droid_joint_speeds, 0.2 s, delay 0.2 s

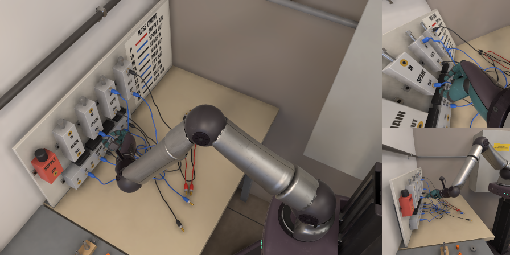R joints 6 58 12 85 73 -63 37, 716 -147 198, 87 -29 -40, -34 -94 -6, 14, tips 15 26 124, 15 67 125, 6 43 73, -10 40 65, -21 39 59. Torso joints 789. Base. Camera 244 507 1280, 16 -57 -80, -96 -27 0

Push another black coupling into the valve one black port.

[0.11, -0.41, 0.16, 0.72, 0.20, -0.07, 0.04, 0.87, 0.000, 0.000, 0.000, 0.000, 0.000, 0.000, 0.000, 0.000, 0.000, 0.000, 0.000, 0.000, 0.000, 0.000, 0.000, 0.002, -0.002, 0.000, 0.00]
